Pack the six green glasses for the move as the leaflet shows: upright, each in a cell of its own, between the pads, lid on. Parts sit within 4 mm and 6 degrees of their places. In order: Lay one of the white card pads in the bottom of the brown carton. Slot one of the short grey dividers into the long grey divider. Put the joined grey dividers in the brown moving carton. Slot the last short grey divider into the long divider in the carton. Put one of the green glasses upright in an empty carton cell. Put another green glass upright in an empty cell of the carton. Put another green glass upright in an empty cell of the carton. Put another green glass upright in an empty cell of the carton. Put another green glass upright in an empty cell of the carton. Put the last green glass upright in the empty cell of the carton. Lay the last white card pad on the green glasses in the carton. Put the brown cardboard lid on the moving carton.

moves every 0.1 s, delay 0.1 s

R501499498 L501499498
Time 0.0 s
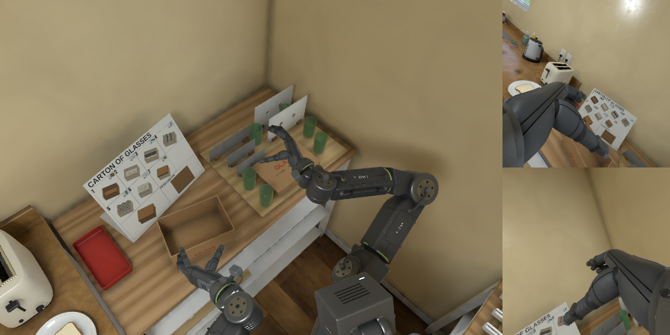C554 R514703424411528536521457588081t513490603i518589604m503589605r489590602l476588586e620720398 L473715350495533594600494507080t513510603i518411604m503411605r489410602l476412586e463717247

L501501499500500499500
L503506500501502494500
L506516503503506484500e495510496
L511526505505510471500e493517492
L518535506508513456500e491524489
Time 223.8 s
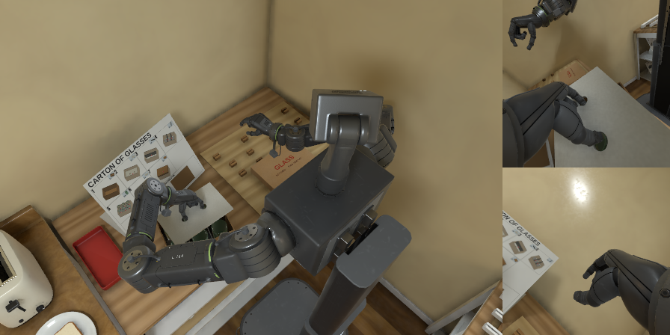C554 R500751483441570539441429538015t513520605i513559605m505537562r491534555l482533550e614729472 L454786415519597482418505442034t512493605i512430605m506462553r492465547l482465543e436726341

L500514489504510506500e501502498
L500509493503507504500
hold
hold
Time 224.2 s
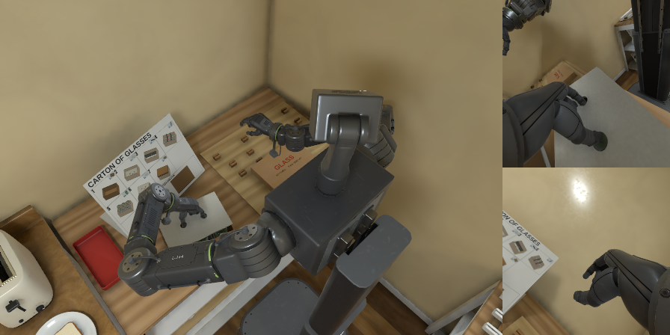C554 R500751483441570539441429538015t513520605i513559605m505537562r491534555l482533550e614729472 L454792411509599486411501455034t512493605i512430605m506462553r492465547l482465543e436727340

L501500498
hold
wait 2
L501499500501500500500
L501500500502500500500
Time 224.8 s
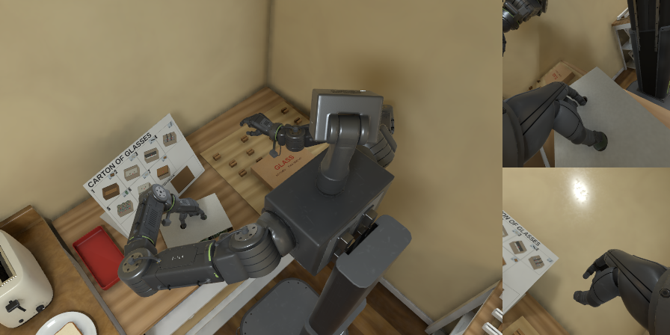C554 R500751483441571539441429538015t513520605i513559605m505537562r491534555l482533550e614729472 L454792411508599486410501456034t512493605i512430605m506462553r492465547l482465543e436727340

L501501500504501499500
L502501500506501498500
L502501501506500498500
L502501501505500498500
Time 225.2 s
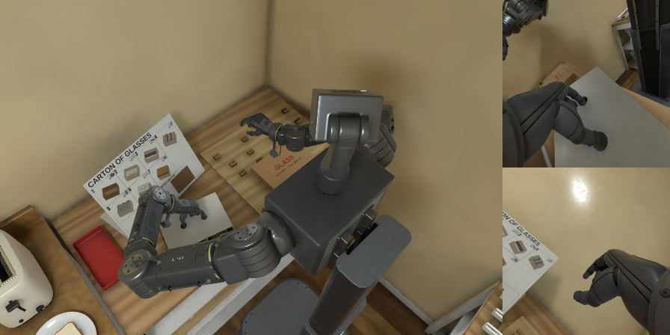C554 R500751483441571539441429538015t513520605i513559605m505537562r491534555l482533550e614729472 L454793411509599490410504457034t512493605i512430605m506462553r492465547l482465543e436727339

L501504500
L501507499
L501509499
L501508499
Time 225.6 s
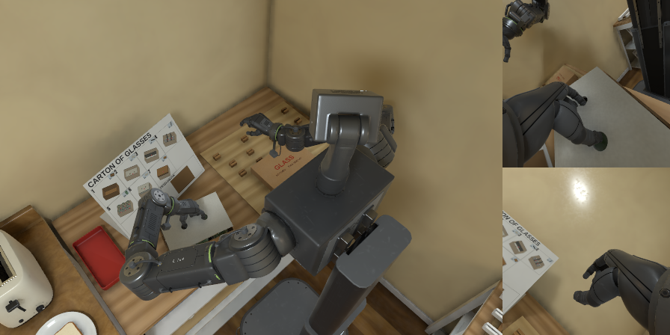C554 R500751483441571539441429538015t513520605i513559605m505537562r491534555l482533550e614729472 L454795412510599494410507457034t512493605i512430605m506462553r492465547l482465543e437728338

L500506498
L499503496
L499500494
L499499493
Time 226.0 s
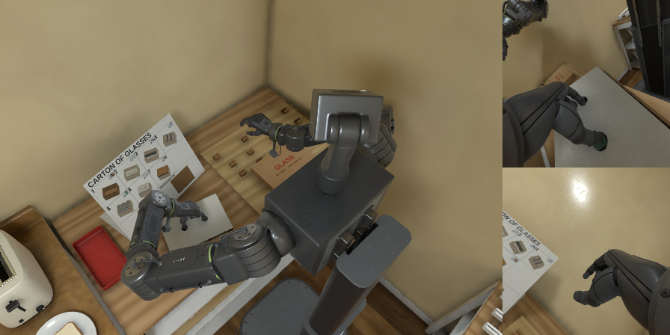C554 R500751483441571539441429538015t513520605i513559605m505537562r491534555l482533550e614729472 L454797411510599494410507457034t512493605i512430605m506462553r492465547l482465543e437730338

L499500494499500500500
L500501495
L500503497497500501500
L500505498496500501500
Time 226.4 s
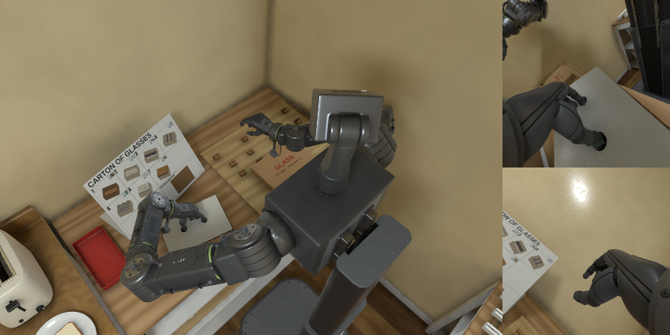C554 R500751483441571539441429539015t513520605i513559605m505537562r491534555l482533550e614729472 L454797410510599493410506457034t511493605i512430605m506462553r492465547l482465543e437729337

L500506499495500501500t503481498r500499499
L500506499494500501500
L500505500495500501500
L501505501
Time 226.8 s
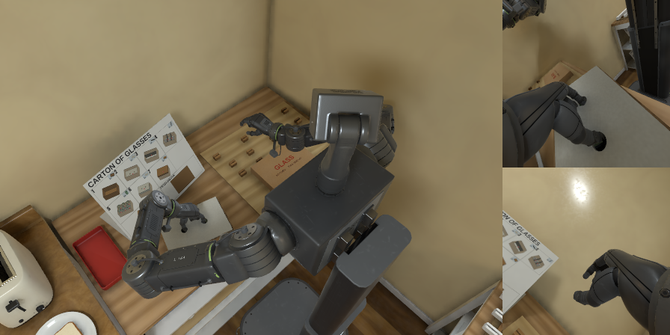C554 R500751483441571539441429539015t513520605i513559605m505537562r491534555l482533550e614729472 L454799410510599487410503456034t511492605i512430605m506462553r492464547l482465543e438730339

L501504501498500500500
hold
L501501500
hold
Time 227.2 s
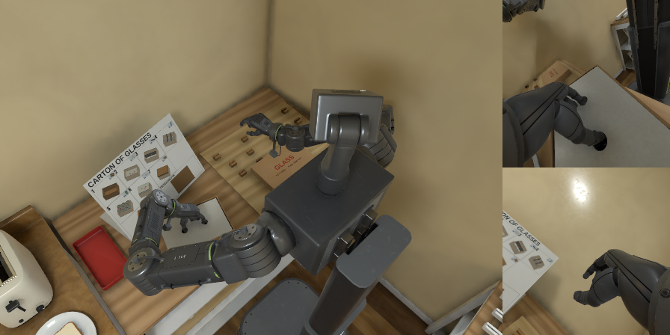C554 R500751483441571539441429538015t513520605i513559605m505537562r491534555l482533550e614729472 L454800410509598485410502456034t512493605i512430605m506462553r492464547l482465543e438731342

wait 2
Lt501486499i501515499
Lt500495500i500505500
Lt500501500i500499500
Lt500501500i500499500
Lt500502500i500498500
Lt500502500i500498500
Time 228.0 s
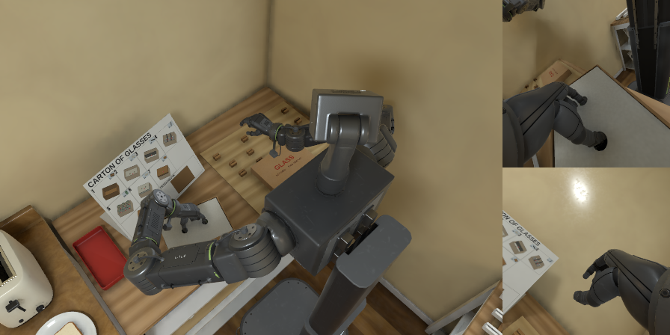C554 R500751483441571539441429538015t513520605i513559605m505537562r491534555l482533550e613729472 L454800411509598485410502456038t512495605i512427605m506462553r492464547l482465543e438731342

Lt500505500i500494500m500500501r500501501l500500501
Lm500501505r500503503l500500502
Lt501503500m500502506r500501505l500501503
Lm500501506r500501504l501502505
Lm500500505l500501503
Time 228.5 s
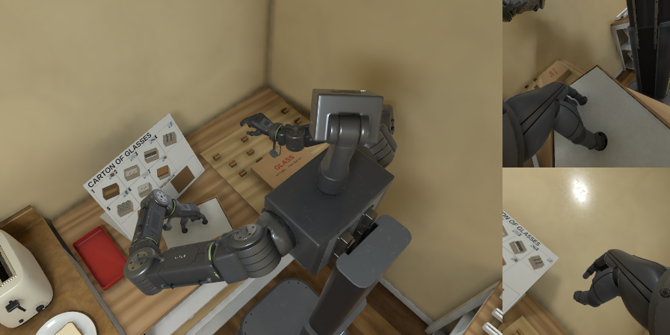C554 R500751483441571539441429538015t513520605i513559605m505537562r491534555l482533550e614729472 L454800411509598485410502456044t512499605i512422605m506464558r492466550l481465545e438731342

Lr500499503l500500502
Lr500500504l500500501
Lm500500501r500499503l500500501
Lr500500502
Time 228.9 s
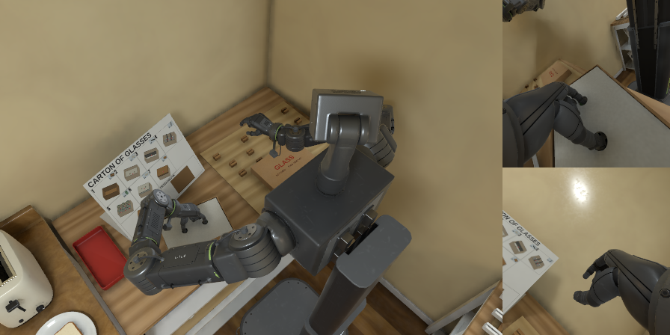C554 R500751483441571539441429538015t513520605i513559605m505537562r491534555l482533550e614729472 L454800411509598485410502456044t513500605i512422605m506463562r492466554l482466548e438731342

Lr500500501l500500501
Ll501501502
R502498501t500495499i500505500 L501497499
R503494506499500500500t500489499i500511500 L501494499
R506489515497500500500t500489500i500511500 L501489500
R510483524495500499500t500492500 L502484501500499500500
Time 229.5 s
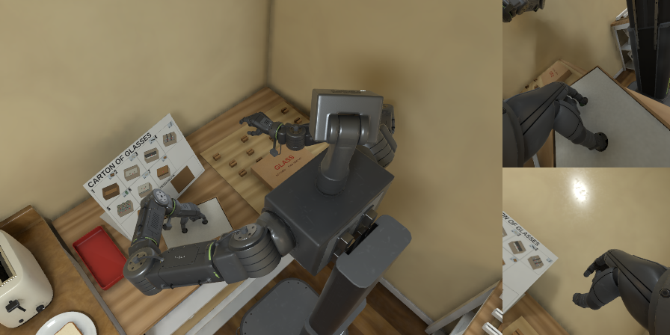C554 R500750484441571539441429539025t512514604i513566605m505537562r491534555l482533550e614729472 L454799411509598485410502456044t513500605i512422605m506463562r492466556l482467550e438731342

R514477534493500498500 L505479504500497499500
R518470544492500498500 L509475508499493498500
R521465551491501498500 L514475513499489497500e496492500
R522463554490501498500 L519478518499485496500e497494502
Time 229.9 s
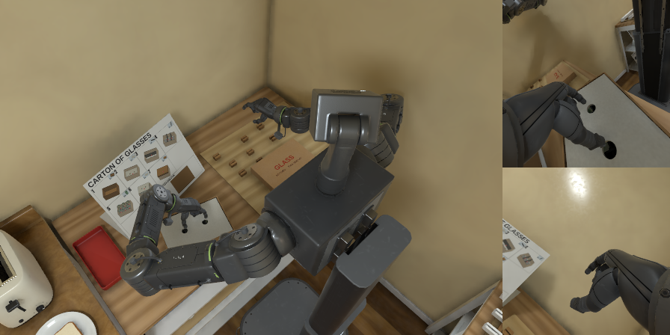C554 R505743496442575533439434544033t512508604i513571605m505537562r491534555l482533550e619720474 L456792413511598485412503452044t513500605i512422605m506463562r492466556l482467550e437729341

R523462555489501498500 L524482522499482495500
R523461556489500498500 L526485525499479494500
R525463554489500498500 L528487527499478494500
R529466552489500498500 L529488527499477493500
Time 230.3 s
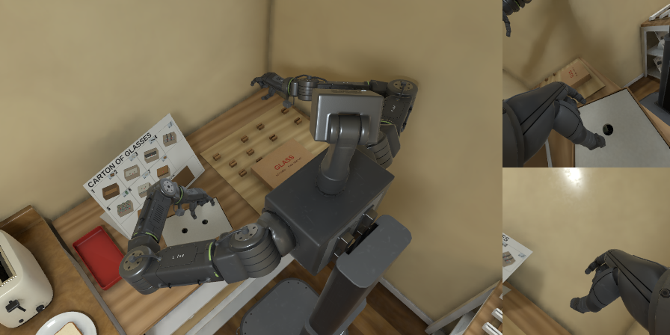C554 R513731515445580523438442553033t512508604i513571605m505537562r491534555l482533550e624706475 L464786420519597486425506434044t513500605i512422605m506463562r492466556l482467550e436727341

R536472547489501499500 L529490527499477493500
R543479542489501499500 L529492527500477493500
R547490534490501499500 L530495527500477494500
R549504525490500498500 L530497527500477494500e503505513
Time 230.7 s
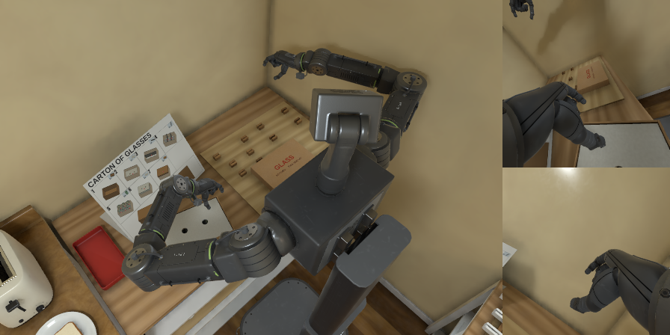C554 R525722530447584513437451560033t512508604i513571605m505537562r491534555l482533550e627699473 L474783430530595491445509417044t513500605i512422605m506463562r492466556l482467550e437729343

R546518514489500498500 L530499527499477494500
R541532505489500498500 L530500527499477494500
R534544496489500498500 L530500527499477494500
R528554489489500498500 L530500528500477494500
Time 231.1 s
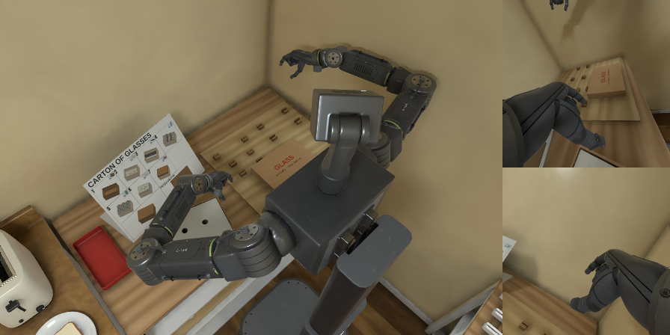C554 R540729535448586502436460566033t512508604i513571605m505537562r491534555l482533550e633697470 L484783440537593498470510405044t513500605i512422605m506463562r492466556l482467550e438731348

R524560485489500497500 L530502527500477493500
R522562483489500497500 L529506526500476493500
R522563482489500497500 L527511524499476494500
R522563482490500497500 L525516523499476494500
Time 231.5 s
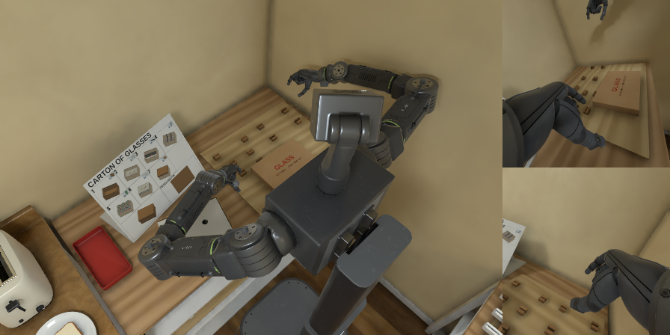C554 R549749530450586491436470570033t512508604i513571605m505537562r491534555l482533550e635698467 L494784449544589508497510401044t513500605i512422605m506463562r492466556l482467550e443737354

R523564482490501497500 L523521521499476495500
R523564482490501497500 L523526520499476495500
R522562483489500498500 L521528518499477495500
R520559484490500498500 L520528517499478495500
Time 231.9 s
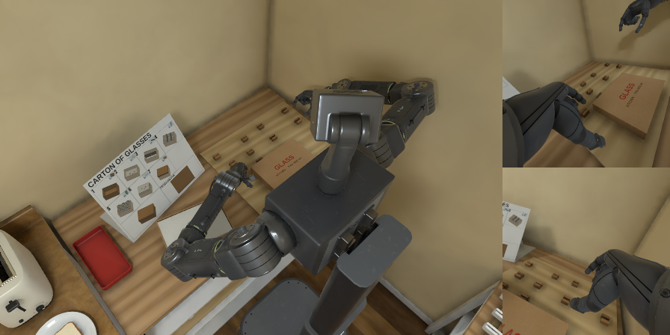C554 R556771524453586481435481574033t512508604i513571605m505537562r491534555l482533550e635701467 L503791457547587518524507403044t513500605i512422605m506463562r492466556l482467550e455750357

R519556485491500498500 L519528516499479495500
R520557484491500497500 L519528516499479495500
R520558483490500497500e493540493 L519529515499479495500
R519554484491501498500e493541491 L518526514499480496500
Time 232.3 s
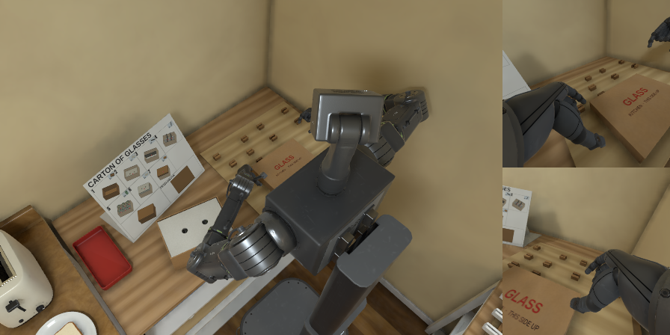C554 R563791519454584471435491575033t512508604i513571605m505537562r491534555l482533550e633710468 L509800464547584528547504412044t513500605i512422605m506463562r492466556l482467550e471761359

R517546486492501498500e493538490 L516523511499483497500
R513534489495501498500e494528492 L512517508499487498500
R508523492496500498500e494520494 L508512505500491499500
R504512494498500499500
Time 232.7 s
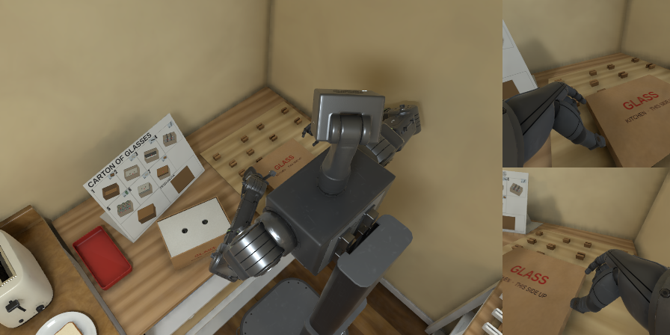C554 R568806515456582464435499576033t512508604i513571605m505537562r491534555l482533550e630723465 L515807468545582536562500422044t513500605i512422605m506463562r492466556l482467550e486766361

L502503500500498500500
hold
R500499499 L500500498
hold
hold
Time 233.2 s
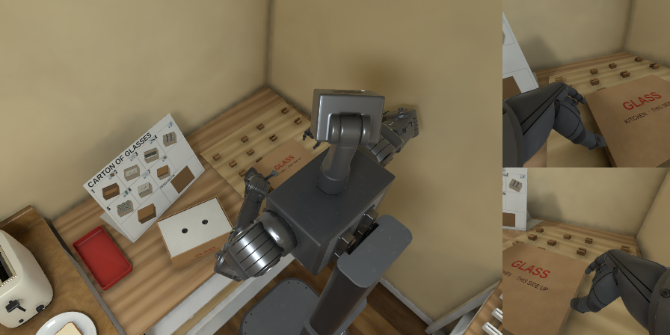C554 R569808514456582463435500576033t512508604i513571605m505537562r491534555l482533550e630726464 L515808469544582537564500424044t513500605i512422605m506463562r492466556l482467550e490767362

hold
hold
L499499499
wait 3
R500502499 L499503498t500498500i501502500
R500506499 L500507498t500496500i501504500
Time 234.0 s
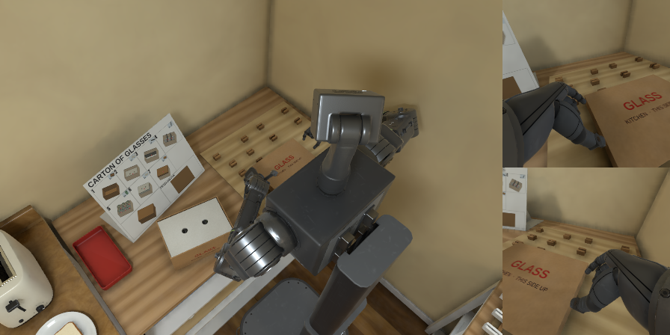C554 R569808514456582463435500576033t512508604i513571605m505537562r491534555l482533550e630726464 L515808469544582537564500424044t513500605i512422605m506463562r492466556l482467550e489767362

R500514498 L500514498
R499520498e489523493 L500520498500499500500t500496500i500504500
R500523498e487527491 L500523498t500497500i500504500
R500522498e486527491 L500522499t500497500
